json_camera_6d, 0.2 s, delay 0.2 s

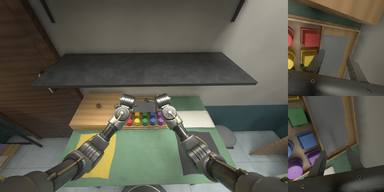R 99 69 808, -1 20 98, -1 -98 20, 45. L -90 72 805, -1 20 98, -1 -98 20, 53. Base. Head 0 46. Camera 1514, 0 -70 -72
{"right": {"position": [0.099, 0.069, 0.808], "rotation": [-1.000, 0.007, -0.013, -0.009, -0.980, 0.197], "gripper": 0.045}, "left": {"position": [-0.090, 0.072, 0.805], "rotation": [-1.000, 0.005, -0.010, -0.007, -0.980, 0.200], "gripper": 0.053}, "base": [0.000, 0.000, 0.000], "head": [0.001, 0.800]}

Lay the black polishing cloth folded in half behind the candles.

{"right": {"position": [0.096, 0.066, 0.783], "rotation": [-1.000, -0.002, -0.003, 0.001, -0.985, 0.172], "gripper": 0.052}, "left": {"position": [-0.094, 0.067, 0.783], "rotation": [-1.000, -0.002, 0.000, 0.002, -0.985, 0.174], "gripper": 0.052}, "base": [0.000, 0.000, 0.000], "head": [0.001, 0.801]}
